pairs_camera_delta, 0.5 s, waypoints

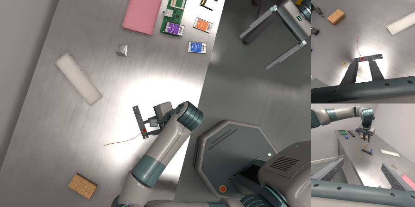R 343 -182 823, -71 58 39, -64 -77 -1, 128. L -26 93 928, -47 21 85, -31 -95 7, 34. Camera 1098, 0 -12 -99

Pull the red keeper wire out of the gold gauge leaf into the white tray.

R: position x=+0 y=+0 z=+0 rotation rx=+0.0 ry=+0.0 rz=+0.0 | L: position x=+5 y=-2 z=+53 rotation rx=-4.1 ry=-4.3 rz=-16.3 grip=+1
